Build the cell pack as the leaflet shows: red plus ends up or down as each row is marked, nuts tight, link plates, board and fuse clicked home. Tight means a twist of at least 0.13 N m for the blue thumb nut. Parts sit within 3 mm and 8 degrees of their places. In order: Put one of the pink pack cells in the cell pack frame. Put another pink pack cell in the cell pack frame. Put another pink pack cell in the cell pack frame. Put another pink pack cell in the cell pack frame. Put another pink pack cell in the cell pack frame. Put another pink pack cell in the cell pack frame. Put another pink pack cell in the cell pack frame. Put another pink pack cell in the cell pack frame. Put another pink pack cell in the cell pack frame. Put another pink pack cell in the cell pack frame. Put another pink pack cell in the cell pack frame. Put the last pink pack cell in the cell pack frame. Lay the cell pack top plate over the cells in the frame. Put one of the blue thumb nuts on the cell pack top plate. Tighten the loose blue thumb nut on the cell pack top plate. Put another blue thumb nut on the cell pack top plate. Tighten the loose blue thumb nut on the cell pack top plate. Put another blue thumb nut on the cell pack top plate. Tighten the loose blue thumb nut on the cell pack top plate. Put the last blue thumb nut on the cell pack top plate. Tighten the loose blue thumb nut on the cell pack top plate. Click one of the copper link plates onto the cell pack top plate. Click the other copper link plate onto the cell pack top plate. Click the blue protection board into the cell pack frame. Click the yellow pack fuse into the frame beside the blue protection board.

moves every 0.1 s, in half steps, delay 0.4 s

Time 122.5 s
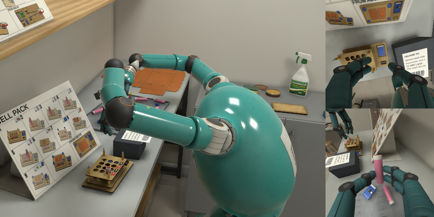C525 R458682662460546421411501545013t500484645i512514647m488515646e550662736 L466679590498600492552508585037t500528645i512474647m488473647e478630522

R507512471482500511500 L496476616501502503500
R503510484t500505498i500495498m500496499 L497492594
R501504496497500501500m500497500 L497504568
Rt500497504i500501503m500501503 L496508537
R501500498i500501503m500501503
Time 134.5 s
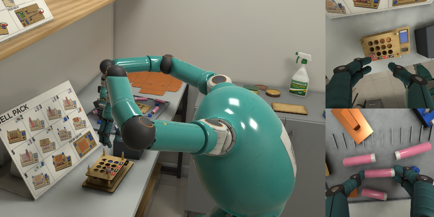C525 R448713689500600500464500407063t500459646i512540647m488538647e518655716 L469676558496600493552508585037t500528645i512474647m488473647e493632492

R500454500
R500458500
R502470501
hold
R500496500
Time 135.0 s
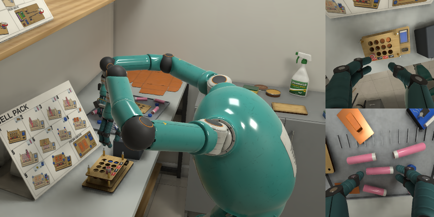C525 R448709689500600500464500407072t500455646i512544647m488544647e518653716 L469676558496600493552508585037t500528645i512474647m488473647e493632492

hold
hold
R500500500500512500500t500508500i500492500m500492500
R500500500498526499500t500512500i500488500m500488500
R499500502498548499500t500512500i500488500m500488500
R501500503500568500500t500512500i500488500m500488500
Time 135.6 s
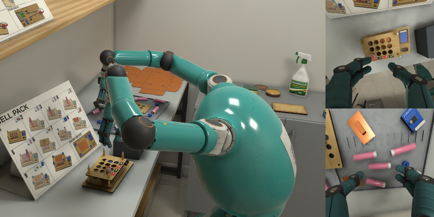C525 R448702689500600500464500407072t500455646i512544647m488544647e518651715 L469676558496600493552508585037t500528645i512474647m488473647e493632492

R501498503500586500500t500512500i500488500m500488500e504490501
R501498503498598499500t500512500i500488500m500488500
R501498503498604499500t500503499i500497499m500497499
R501500503498602499500t500507498i500494499m500494499
R501498503500594500500t500502500i500499500m500499500e502492501
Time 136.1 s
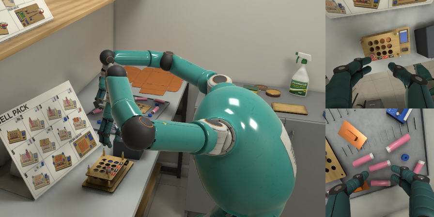C525 R448702689500600500435500424047t500468646i512532647m488531647e518651715 L469676558496600493552508585037t500528645i512474647m488473647e493632492

R501498503500580500500t500506499i500496499m500495499
R501498503499556502500t500508498i500494498m500494498
R500500500497536501500t500500501i500499500m500499500
R500500500498518499500t500502500i500498500m500498500
Rt500496502i500502502m500502502
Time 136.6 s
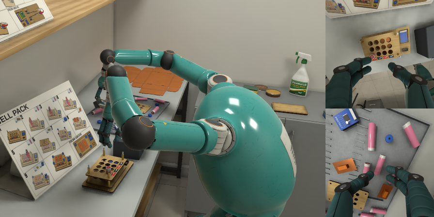C525 R449702690500600500400500506024t500479645i512521646m488521646e518649715 L469676558496600493552508585037t500528645i512474647m488473647e493632492

Ri500501501m500501501
hold
hold
R500510500t500501500i500498500m500499500
R501520498
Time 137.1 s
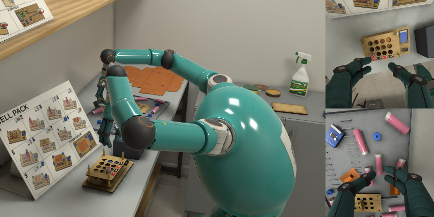C525 R449701690500600500407500536019t500482645i512519646m488518646e519649716 L469676558496600493552508585037t500528645i512474647m488473647e493632492

R503532499
R503538499
R502538501
R501532498
R501526498
R498516499
